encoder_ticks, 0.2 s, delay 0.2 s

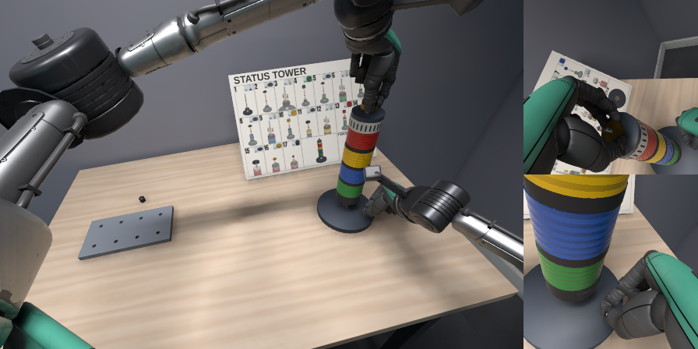R joints 67 31 -74 92 34 -54 79, 593 -4 790, 4 39 -92, 100 -7 1, 0, tips 13 43 123, 17 50 125, 6 45 63, -10 43 56, -22 42 51. L joints 108 30 -80 89 70 -79 46, 599 43 1058, 1 1 -100, -97 24 0, 18, tips 19 -33 123, 24 -66 125, 6 -67 124, -10 -40 64, -21 -39 57. Torso joints 208. Base. Head 25 33. Camera 152 38 1264, 66 35 -66, 41 -91 -7
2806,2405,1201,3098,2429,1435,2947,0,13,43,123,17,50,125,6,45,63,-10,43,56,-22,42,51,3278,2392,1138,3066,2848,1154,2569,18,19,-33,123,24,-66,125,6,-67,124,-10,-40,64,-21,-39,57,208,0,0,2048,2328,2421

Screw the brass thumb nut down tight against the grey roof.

2798,2403,1195,3083,2428,1442,2943,0,18,63,114,22,27,114,6,45,63,-10,43,56,-21,42,51,3193,2364,1264,2870,3147,1180,1815,1,15,-54,115,22,-54,122,6,-56,120,-10,-40,59,-20,-40,54,207,0,0,2048,2328,2421
